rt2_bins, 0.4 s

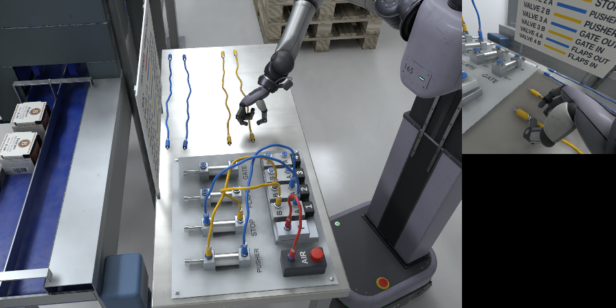R 449 -227 33, 16 47 -87, 95 -32 0, 14, tips 14 21 91, 14 58 91, 6 37 63, -9 34 55. Base. Camera 892 588 893, -29 -62 -73, -91 42 -1

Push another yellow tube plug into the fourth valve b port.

0 134 140 111 128 128 130 222 129 130 128 128 126 128 128 128 128 128 128 128 128 128 128
